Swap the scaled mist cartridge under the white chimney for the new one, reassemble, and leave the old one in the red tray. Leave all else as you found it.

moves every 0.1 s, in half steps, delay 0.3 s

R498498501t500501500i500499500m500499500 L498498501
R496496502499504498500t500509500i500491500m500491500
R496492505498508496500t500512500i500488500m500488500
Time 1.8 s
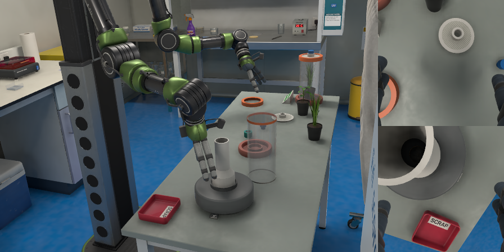C523 R503639505514599491518489402126t500425646i512574647m488574647e443569558 L575639689544588483468498405126t500575645i512426647m488426647e472579696

R494484510497516490500t500511500i500489500m500489500
R491476514495524487500t500510499i500490499m500490499
R489470517493530483500t500511500i500489500m500489500
R487466518495534482500t500511500i500489500m500489500
R487464518495536482500t500512500i500488500m500488500
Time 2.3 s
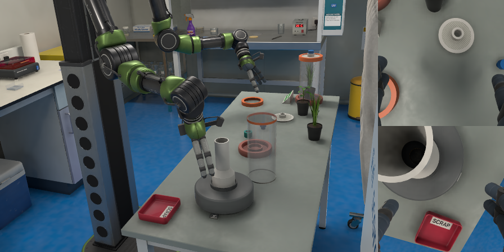C523 R503637506516598489511487401107t500437646i512561647m488561647e441570560 L575639689544588483468498405126t500575645i512426647m488426647e472579696

R485462519497538481500t500511500i500489500m500489500 L498500501
R487460518497540481500t500503500i500497500m500497500
R487458518500540482500t500516498i500488499m500488499
R486456516502540483500t500502500i500498500m500498500
R486456516502540483500t500515498i500488499m500488499
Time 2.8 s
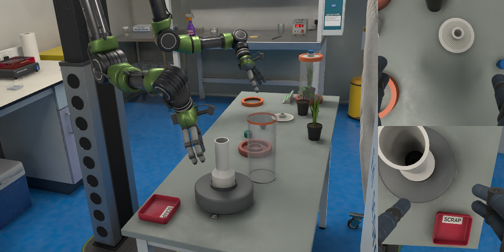C523 R501629509525595480483484403075t500453646i512545647m488545647e431576570 L575639690544588483468498405126t500575645i512426647m488426647e472579696

R487456514505540484500t500497500i500501500m500501500
R487454514506540486500t500497500
R488454511509538486500
R489456508510536488500i500503500m500503500
R490464507509530491500
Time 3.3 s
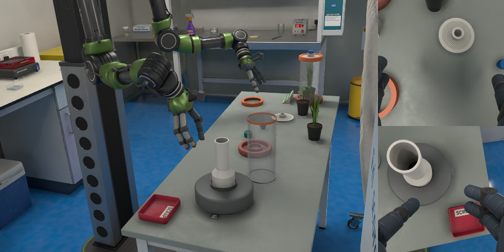C523 R498620512529592473452489413057t500463645i512538646m488538646e423579580 L575639690544588483468498405126t500575645i512426647m488426647e472579696

R493472504508522494500
R495482503504512495500
hold
hold
hold
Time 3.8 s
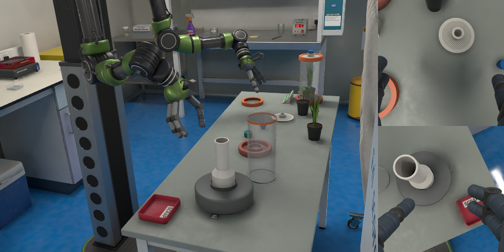C523 R496612514529591472432499427066t500458645i512541646m488541646e419580585 L575639690544588483468498405126t500575645i512426647m488426647e472579696

R498498501500500500500
hold
B501498506
B504492521
B508487537
B509485542
B508487534
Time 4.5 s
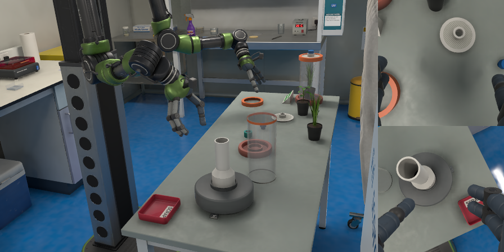C523 R498611515530591472432500427066t500458645i512541646m488541646e419580585 L574639691545588483470498405126t500575645i512426647m488426647e472579696

B504493517
hold
hold
hold
hold
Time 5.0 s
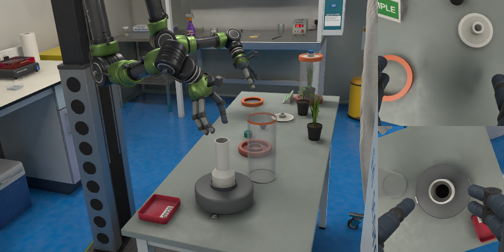C523 R514612516533591476441500420066t500458645i512541646m488541646e428580578 L570639700546588489480498402126t500575645i512426647m488426647e467579695

R501502497
hold
hold
hold
hold
